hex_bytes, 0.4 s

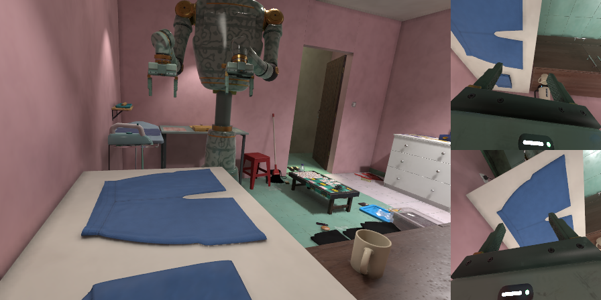R -264 8 1013, 0 100 0, 99 -1 14, 90. L 56 -20 1004, 4 93 -36, 99 1 14, 92. Base. Camera 1227, 2 22 97, 100 -7 0

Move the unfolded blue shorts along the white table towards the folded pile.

76F6AF7338028007AB37D8D86FD7037DF8B07AC37D800800800
